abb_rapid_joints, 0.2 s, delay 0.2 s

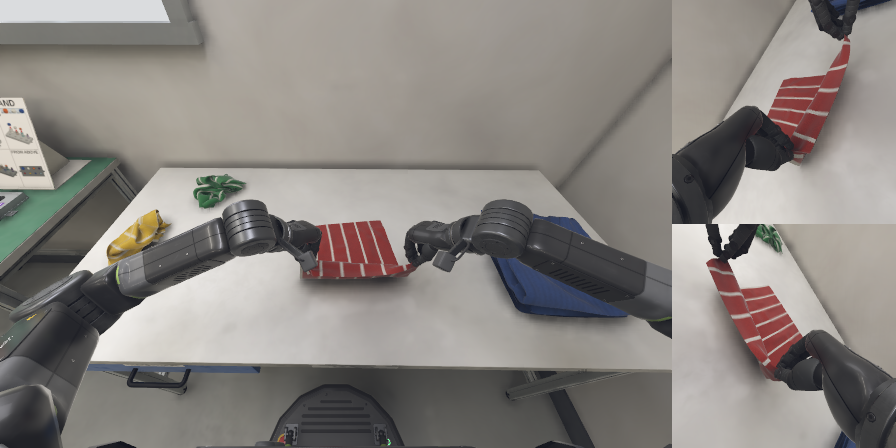R joints 52 63 -61 127 58 -63 27, 396 -190 943, -3 -2 -100, 82 57 -3, 0, tips 17 45 124, 19 56 125, 5 51 126, -12 47 122, -28 49 109. L joints 52 38 -61 124 44 -80 38, 398 64 943, -2 2 -100, -82 58 3, 0, tips 14 -37 125, 21 -50 126, 4 -48 126, -13 -47 122, -28 -49 109. Torso joints 335. Base. Head 0 47. Camera 78 -1 1426, 67 0 -74, 0 -100 0
T_ROB_R: MoveAbsJ [52.4,62.5,-60.8,126.6,57.8,-63.3,27.3], vmax, fine, tool0;
T_ROB_R: g_MoveTo 0.0;
T_ROB_R: Set_thumb [17.5,44.6,124.4];
T_ROB_R: Set_index [19.0,56.1,125.5];
T_ROB_R: Set_middle [4.9,50.7,125.7];
T_ROB_R: Set_ring [-12.4,46.9,121.9];
T_ROB_R: Set_little [-27.9,49.4,109.2];
T_ROB_L: MoveAbsJ [52.2,37.7,-61.1,124.1,44.0,-80.1,37.8], vmax, fine, tool0;
T_ROB_L: g_MoveTo 0.0;
T_ROB_L: Set_thumb [13.5,-37.1,125.4];
T_ROB_L: Set_index [20.9,-49.9,125.5];
T_ROB_L: Set_middle [4.2,-48.2,126.2];
T_ROB_L: Set_ring [-12.8,-47.0,122.0];
T_ROB_L: Set_little [-27.9,-49.0,109.1];
Set_torso [335.3];
Set_base [0.0,0.0,0.0];
Set_head [0.0,47.0];

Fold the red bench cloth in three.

T_ROB_R: MoveAbsJ [46.9,64.8,-63.7,131.3,50.9,-61.6,31.6], vmax, fine, tool0;
T_ROB_R: Set_thumb [19.8,79.2,104.6];
T_ROB_R: Set_index [19.7,35.8,116.3];
T_ROB_R: Set_middle [5.0,39.9,119.8];
T_ROB_R: Set_ring [-12.4,47.2,121.9];
T_ROB_R: Set_little [-27.8,49.6,109.2];
T_ROB_L: MoveAbsJ [46.8,38.7,-64.3,128.0,38.5,-80.3,40.9], vmax, fine, tool0;
T_ROB_L: Set_thumb [15.6,-49.8,121.7];
T_ROB_L: Set_index [20.2,-42.8,122.8];
T_ROB_L: Set_middle [4.2,-44.6,124.2];
T_ROB_L: Set_ring [-12.8,-47.4,122.0];
T_ROB_L: Set_little [-27.7,-49.7,109.1];
Set_base [0.0,0.1,0.0];
